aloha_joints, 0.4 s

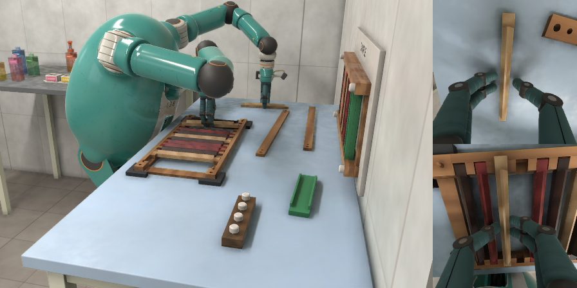R joints 94 41 -68 137 -97 98 25, 288 -51 38, 5 -2 -100, 0 -100 2, 11, tips 0 -14 145, 12 14 146, -12 14 146. L joints 108 88 -100 118 -85 68 -34, 429 310 19, 0 0 -100, 10 -100 0, 25, tips 0 22 145, 12 -21 146, -12 -21 146. Torso joints 432. Base. Camera 621 -1337 458, -22 91 -35, 97 24 1
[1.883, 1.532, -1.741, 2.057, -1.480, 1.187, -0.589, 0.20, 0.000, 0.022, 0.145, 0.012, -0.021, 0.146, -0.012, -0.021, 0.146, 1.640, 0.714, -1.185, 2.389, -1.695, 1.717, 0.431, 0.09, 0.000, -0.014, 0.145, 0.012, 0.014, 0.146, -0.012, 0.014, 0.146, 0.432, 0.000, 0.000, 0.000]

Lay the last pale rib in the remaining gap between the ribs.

[1.877, 1.529, -1.742, 2.056, -1.486, 1.180, -0.588, 0.20, 0.000, 0.022, 0.145, 0.012, -0.021, 0.146, -0.012, -0.021, 0.146, 1.623, 0.720, -1.186, 2.374, -1.688, 1.704, 0.408, 0.00, 0.000, -0.003, 0.140, 0.012, 0.006, 0.143, -0.012, 0.007, 0.143, 0.432, 0.000, 0.000, 0.000]
